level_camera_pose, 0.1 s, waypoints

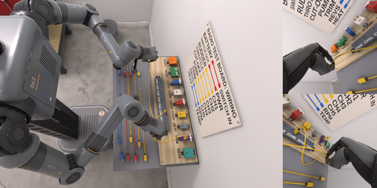R 103 731 107, 6 94 -34, 98 -12 -16, 0, tips 17 36 123, 24 57 125, 6 45 63, -14 43 56. L 80 732 514, 1 93 37, -97 11 -24, 0, tips 18 -35 123, 24 -57 125, 6 -45 63, -14 -43 56. Base. Camera 850, 5 92 38, 100 -5 0
R526683277506594466598488484000t500500500i500500500m500500500r500500500 L520683379501593537403511476000t500500500i500500500m500500500r500500500 B500500500

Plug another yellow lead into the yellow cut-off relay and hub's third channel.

R537673284505600494598494480000t504512496i499487495 L526675364503600508404505471000t503488496i499511496r500501500
